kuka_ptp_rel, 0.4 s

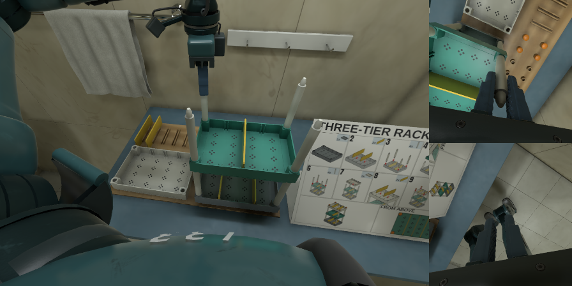R joints 131 72 -121 131 -76 88 -99, 329 -280 253, 1 1 -100, -43 -90 -1, 14. L joints 124 52 -111 104 -69 92 -11, 438 252 317, 1 0 -100, 86 51 1, 16. Torso joints 405. Base. Head 29 47. Camera 98 38 553, 60 33 -73, 48 -88 0

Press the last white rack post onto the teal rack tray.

R: PTP_REL {A1 0.12, A2 0.31, A3 0.01, A4 0.25, A5 -0.07, A6 0.10, A7 0.01}
L: PTP_REL {A1 0.72, A2 -0.19, A3 0.69, A4 -0.52, A5 0.88, A6 1.17, A7 -0.03}
L: GRIP(30.6)
